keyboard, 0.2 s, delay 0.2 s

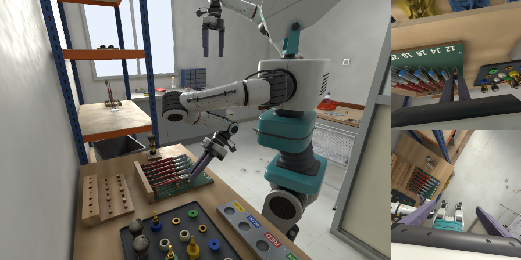R 95 -22 1067, 0 100 0, 62 0 78, 128. L -18 462 713, -63 71 -33, 46 0 -89, 11. Base. Camera 1316, -1 34 94, 100 2 0

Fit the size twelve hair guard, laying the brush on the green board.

L> a1 f5 x11
